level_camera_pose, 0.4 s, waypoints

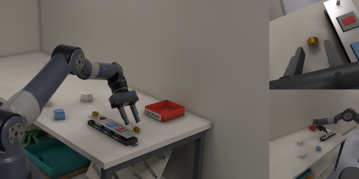R 10 729 1657, 38 72 -58, -82 -3 -57, 41. Base. Camera 772, 1 34 94, 100 -3 0
R502682664538572442418497443041 B500500500

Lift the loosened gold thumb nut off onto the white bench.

R506689660540570442418499442041
